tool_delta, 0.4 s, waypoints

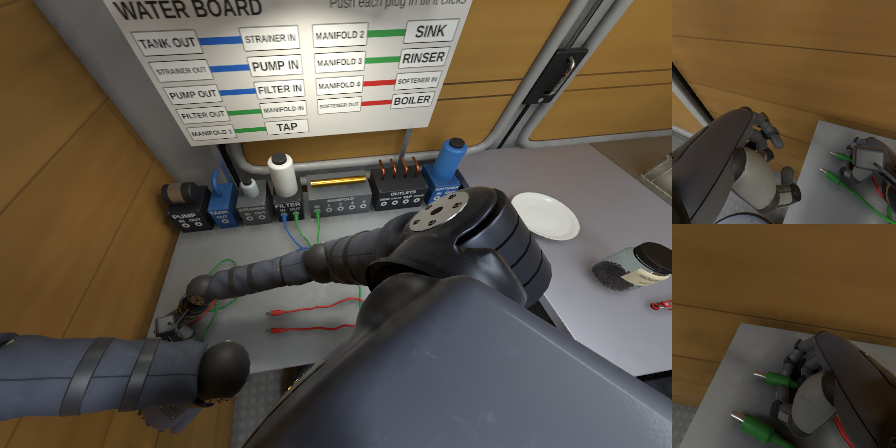R -433 703 84, -2 87 -50, -100 0 3, 2, tips 18 34 106, 20 58 108, 7 43 64, -9 41 58, -21 41 52. L -311 540 10, -37 87 33, 65 0 76, 14, tips 18 -26 106, 17 -67 107, 6 -44 75, -10 -40 66, -21 -39 60. Base. Head -49 54. Camera 702, 0 81 58, 100 0 0

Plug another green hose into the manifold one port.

R532500427498500503498t501513494i501487493m500501499r499501499l500500500 L500500500t500500500i500500500m500500500r500500500l500500500
